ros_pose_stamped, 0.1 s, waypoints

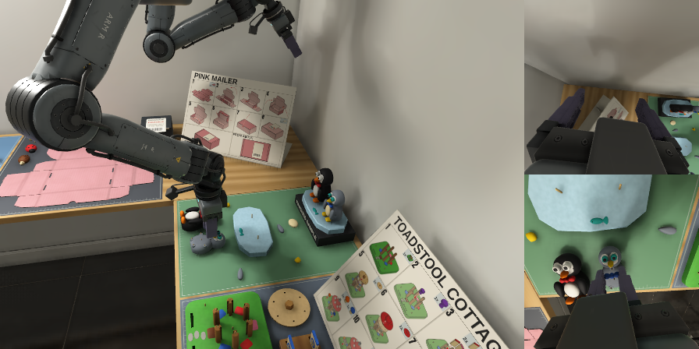R 97 -252 845, 0 -1 -100, 20 -98 1, 26. L 410 252 1180, 56 0 -83, 0 -100 0, 94. Base. Camera 107 -920 1514, 15 79 -59, 99 -15 5
right_pose: {position: {x: 0.0970, y: -0.2518, z: 0.8451}, orientation: {x: 0.995, y: 0.098, z: -0.001, w: 0.003}}
right_gripper: {position: 0.0258}
left_pose: {position: {x: 0.4097, y: 0.2518, z: 1.1798}, orientation: {x: -0.956, y: -0.001, z: -0.294, w: 0.001}}
left_gripper: {position: 0.0940}
base: {forward: 0.0000, left: 0.0000, turn_left: 0.000}

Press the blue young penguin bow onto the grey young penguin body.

right_pose: {position: {x: 0.0968, y: -0.2522, z: 0.8307}, orientation: {x: 0.995, y: 0.104, z: 0.000, w: 0.001}}
right_gripper: {position: 0.0004}
left_pose: {position: {x: 0.4096, y: 0.2517, z: 1.1805}, orientation: {x: -0.956, y: -0.001, z: -0.294, w: 0.000}}
base: {forward: 0.0003, left: -0.0001, turn_left: -0.001}
